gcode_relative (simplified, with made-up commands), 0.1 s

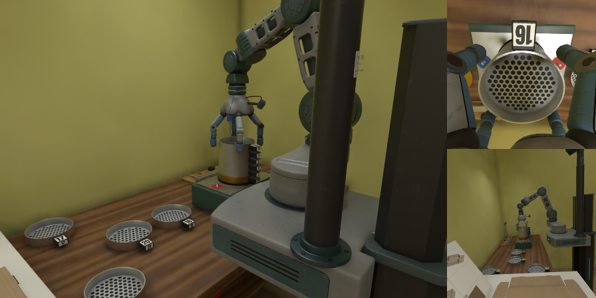R 426 -223 223, 0 0 -100, 69 72 0, 138, tips 0 -79 157, 78 0 158, 0 79 158, -79 0 158. Base. Camera -235 576 478, 65 -72 -26, -74 -67 0

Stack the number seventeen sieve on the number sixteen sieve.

G91 G1 X0.0 Y-0.2 Z12.6
